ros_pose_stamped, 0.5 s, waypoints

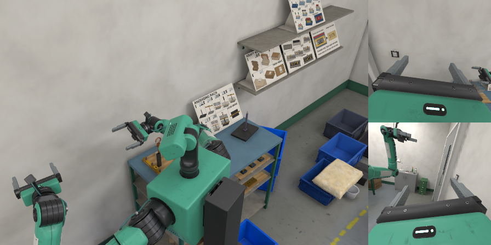R 463 -14 556, 18 98 11, 91 -20 35, 110. L 385 441 743, 94 -34 -7, -34 -94 -1, 110. Base. Camera -490 754 1519, 48 -64 -59, -81 -59 -1
right_pose: {position: {x: 0.4631, y: -0.0135, z: 0.5558}, orientation: {x: -0.428, y: -0.514, z: -0.648, w: 0.366}}
right_gripper: {position: 0.1100}
left_pose: {position: {x: 0.3854, y: 0.4409, z: 0.7426}, orientation: {x: 0.720, y: -0.130, z: 0.672, w: 0.113}}
left_gripper: {position: 0.1100}
base: {forward: 0.0000, left: 0.0000, turn_left: 0.000}

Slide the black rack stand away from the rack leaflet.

right_pose: {position: {x: 0.5263, y: -0.1497, z: 0.5695}, orientation: {x: -0.502, y: -0.281, z: -0.744, w: 0.340}}
left_pose: {position: {x: 0.3853, y: 0.4405, z: 0.7429}, orientation: {x: 0.720, y: -0.130, z: 0.672, w: 0.112}}
base: {forward: 0.0002, left: 0.0000, turn_left: 0.000}
